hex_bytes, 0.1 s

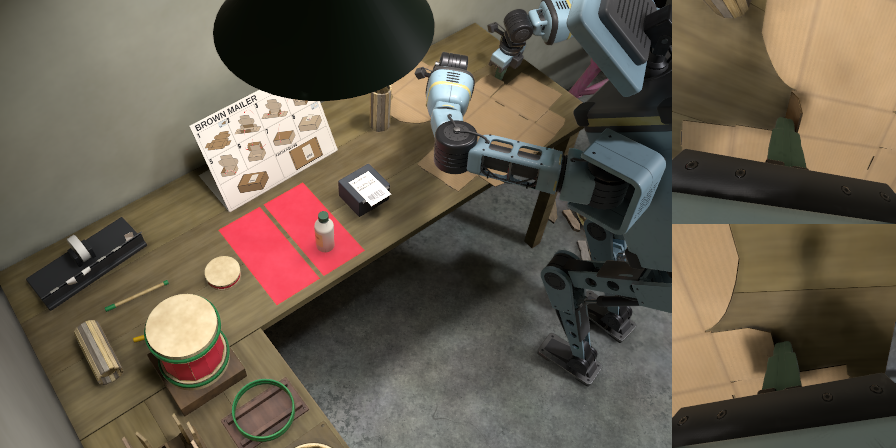R 459 1518 1670, -10 99 10, 69 -1 73, 0. L 257 1467 1460, -5 99 15, 69 -8 72, 0. Base. Camera 1531, -2 81 59, 100 3 0

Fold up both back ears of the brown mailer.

800800800800800800FFF7EE85A8B27F68017FFFFF800800800
